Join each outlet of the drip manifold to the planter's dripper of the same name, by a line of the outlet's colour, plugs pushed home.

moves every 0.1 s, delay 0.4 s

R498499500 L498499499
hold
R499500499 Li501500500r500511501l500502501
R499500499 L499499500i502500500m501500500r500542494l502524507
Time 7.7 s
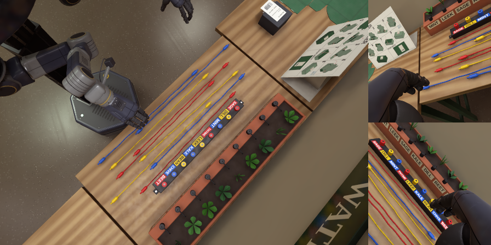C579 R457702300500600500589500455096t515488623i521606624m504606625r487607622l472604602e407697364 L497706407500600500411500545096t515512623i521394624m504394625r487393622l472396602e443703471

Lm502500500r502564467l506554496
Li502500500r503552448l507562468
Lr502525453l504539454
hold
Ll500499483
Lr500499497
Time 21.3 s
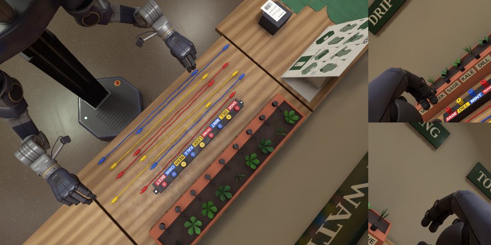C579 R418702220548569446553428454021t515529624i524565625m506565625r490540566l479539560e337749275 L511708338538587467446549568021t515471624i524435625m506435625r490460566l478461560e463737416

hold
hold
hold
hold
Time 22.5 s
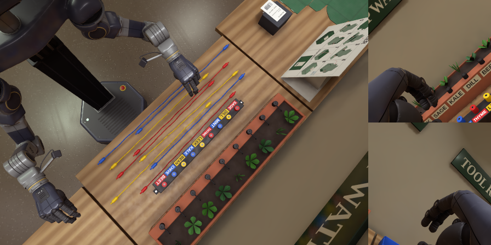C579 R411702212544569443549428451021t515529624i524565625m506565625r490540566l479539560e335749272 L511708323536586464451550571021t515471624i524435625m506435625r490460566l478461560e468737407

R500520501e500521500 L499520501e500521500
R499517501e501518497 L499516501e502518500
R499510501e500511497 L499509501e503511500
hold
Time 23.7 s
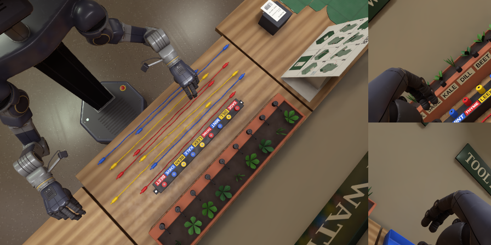C579 R411712212544569443549428451021t515529624i524565625m506565625r490540566l479539560e335760272 L511718323536586464451550571021t515471624i524435625m506435625r490460566l478461560e468748407

R496517513517481504500 L500512522501486492500
R497517512518482509500 L501513521505484495500
R499518515519486514500 L502514522508485499500
R500520518518491518500 L503515525511486504500
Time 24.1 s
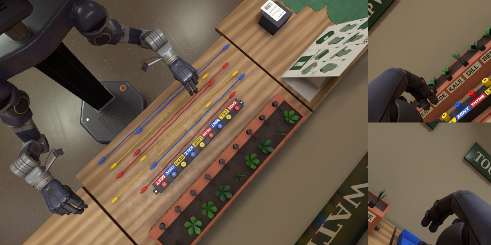C579 R410718218552575459557434452021t515529624i524565625m506565625r490540566l479539560e332761276 L512722331546582467448555565021t515471624i524435625m506435625r490460566l478461560e456756408

R500521523516496522500 L505517528514489510500
R501522528513501525500e503476471 L507519530515492515500
R501524535507507524500e507482478 L509521532513496519500
R499526542499513522500 L510523535509501523500
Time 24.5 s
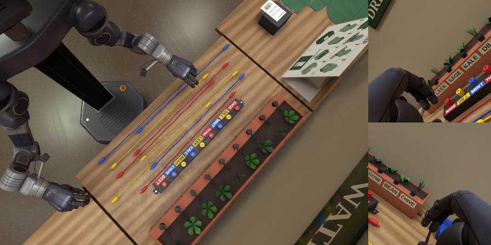C579 R409727226542591493577461450021t515529624i524565625m506565625r490540566l479539560e328753265 L514729342553584488435550557021t515471624i524435625m506435625r490460566l478461560e450760405

R498529546493515517500 L509525538503506523500
R497531547489513510500 L508529538497509518500e485501514
R496530540491509504500 L506530531495507511500
R496526525 L503527519
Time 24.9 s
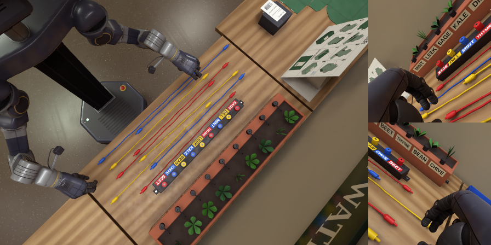C579 R408739241507600502579496439021t515529624i524565625m506565625r490540566l479539560e331746256 L517739356528596508422517560021t515471624i524435625m506435625r490460566l478461560e459754411

R498519511e491511516 L501519508500501501500
R499509503500500500500e494503506 L500508501501500500500
hold
hold
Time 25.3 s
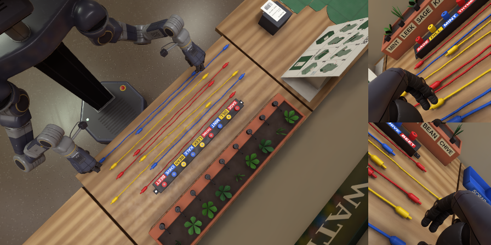C579 R407752257497599490570495429021t515529624i524565625m506565625r490540566l479539560e333753263 L520752369510599502426506567021t515471624i524435625m506435625r490460566l478461560e450757414

hold
L498499501
R499501500 L498501500
R500511500 L499508500500502500500
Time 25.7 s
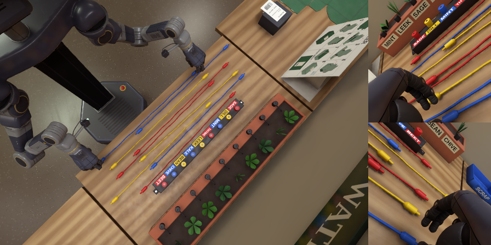C579 R407754258497599490570495429021t515529624i524565625m506565625r490540566l479539560e332754264 L520754370510599503426505567021t515471624i524435625m506435625r490460566l478461560e449757413

R502521500 L499515500499504500500
R502523501 L499519500499504500500
R501520501500500499500 L499519499500503500500
R500515501 L499515500
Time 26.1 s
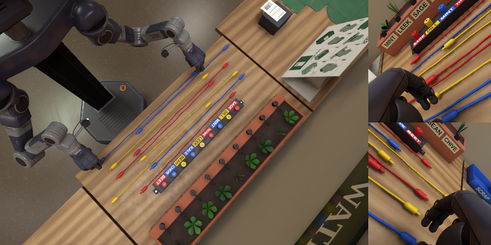C579 R407756258497599490570495429021t515529624i524565625m506565625r490540566l479539560e331755266 L520756370510599503427505568021t515471624i524435625m506435625r490460566l478461560e448758413

R500511500 L499511500
R499507500 L499507500
R499504500 L499503501
L497501502
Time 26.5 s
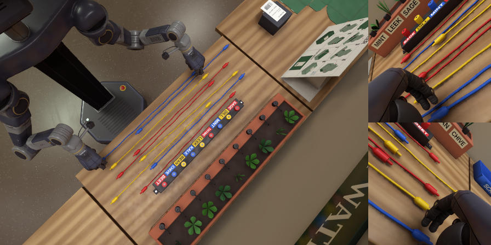C579 R408765258498600490570495429021t515529624i524565625m506565625r490540566l479539560e326758274 L520764369509600502430505571021t515471624i524435625m506435625r490460566l478461560e443761410

R499502500 L496500502
L496500502
L497501503
L498502502e497504494
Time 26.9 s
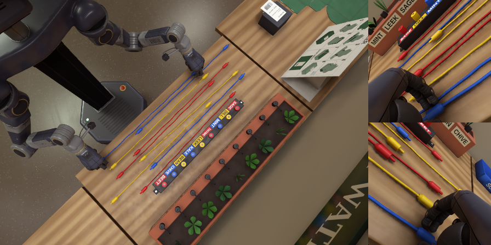C579 R408767258498600490570495429021t515529624i524565625m506565625r490540566l479539560e324759275 L520766370510600502430505571021t515471624i524435625m506435625r490460566l478461560e441762409

L498502500e498504492
L499502500
Rt501498501
R499502500499500500500
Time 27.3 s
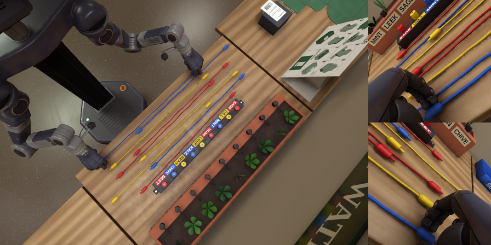C579 R408767258498600491570495429020t515530624i524565625m506565625r490540566l479539560e324759275 L519767371510599502430505571021t515471624i524435625m506435625r490460566l478461560e439763407

hold
hold
R500501500t500497501 L500501500t501502501
Rt500502501i500496500m500496500 L500500500t500498500i500504500m500504500
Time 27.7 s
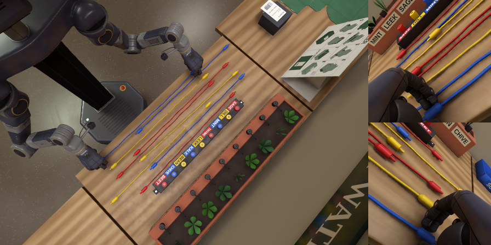C579 R408767258498599490570494429020t515530624i524565625m506565625r490540566l479539560e324759275 L518767371510600502430505571020t515470624i524435625m506435625r490460566l478461560e439764407

Rt500504500i500495500m500495500 Lt500496500i500505500m500505500
R499501500t500506500i500495500m500495500 Lt500495500i500505500m500505500
Rt500507499i500495500m500495500 L499500500t500495500i500505500m500505500
Rt500507499i500495500m500495500 Lt500495500i500505500m500505500
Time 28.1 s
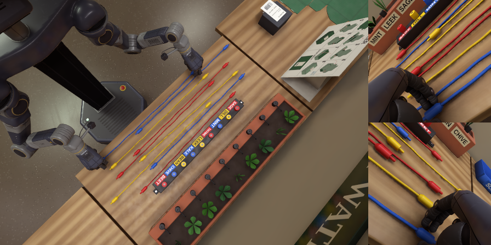C579 R408767258498599490570494429020t515530625i524565625m506564625r490540566l479539560e325759275 L518767371510600502430505571020t515471624i524435625m506436626r490460566l478461560e440764407

Rt500503499i500499500m500499500 Lt501498499i500501499m500501499
Rt501510497i499497498m500497498r500500499l500500499 Lt501491497i499504498m500503498r500500499l500500499
Rt502518494i498493497m500493496r500500497l501500497 Lt502483494i498507497m500506496r500500497l501500497
Rt503522492i498490496m499491495 Lt503478492i498509497m500509496
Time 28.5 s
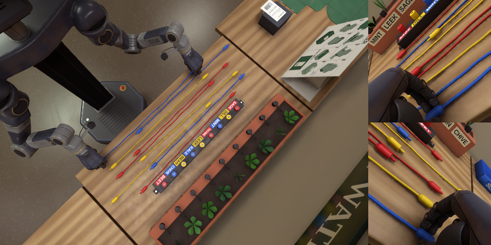C579 R408767258498599490571494429011t515533625i524559626m506559626r490540566l479539560e325759275 L518767371510600502430505571012t514468625i524441626m506442626r490460566l478461560e440764407

Rr500500497 Lr500500497
Rm499491496r500500497l501500497 Lt502481493i499509497r500500497l501500497
Lm499509496
Rr500500497 Lr500500497
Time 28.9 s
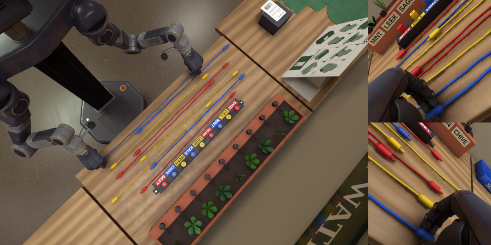C579 R408767258498599490570494429009t515534624i523559625m506558625r490540564l479539557e324759275 L518767371510600502430505571010t515466624i523441625m506442625r490460564l479461558e439764407

Rr500500497l500500498 Lr500500497l500500498
hold
L499500500r500499497l500500498
Rt502520493r500501498l500501498
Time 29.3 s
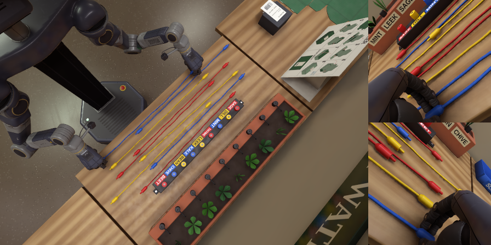C579 R408767258498599490570494429009t515534624i523559625m506558625r490540561l479539555e324759275 L518767371510600502430505571009t515466624i524441625m506442625r490460561l479461555e439764407

hold
Lr499499499l500499499
hold
Rr499501499l500501499
R500495499 L500494498r500498499l500499499
R502487499 L501484496
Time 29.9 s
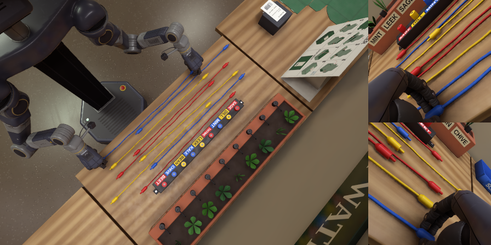C579 R408767258498599490570494429009t515534624i523559625m506558625r490541557l479540552e324759275 L518767371510600502430505571009t515466624i524441625m506442625r490459557l479460552e439764407

R505476498r500502499l500501500e519494478 L502471493500500499500
R507466497500500498500e526486469 L504458490499500498500
R509459495501501494500e526484470 L506450488497498496500
R510457494502502488500 L507448486494496493500
R509458492504503483500 L507449484491495489500
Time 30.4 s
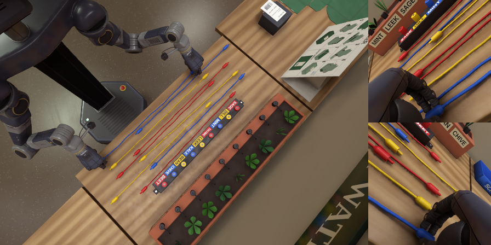C579 R409763258498599490570494429009t514535624i523559625m506558625r490541556l478541551e329757270 L519762369510600502430505571009t515466624i524441625m506442625r490457556l478459551e445761409

R508459490506504479500 L507451482488494486500
R509461489507505477500 L509454481485493484500
R511463488508505478500e501500500 L511457480483493483500e503502491
R513464486509504479500e503497496 L513459477481493484500e503503489
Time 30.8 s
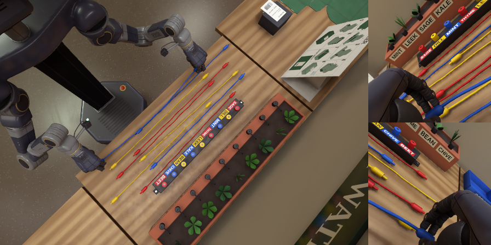C579 R414745255511599492568487428009t514535624i523559625m506558625r490543556l478542551e338752261 L522740363518598496428516568009t515466624i524441625m506442625r490457556l478459551e458753412

R515465483509505480500e507496494 L515461472481494486500
R517466481509505482500 L517464468481495489500
R518468480509505484500 L519469466481496492500
R516474482508505487500 L518477469484498494500
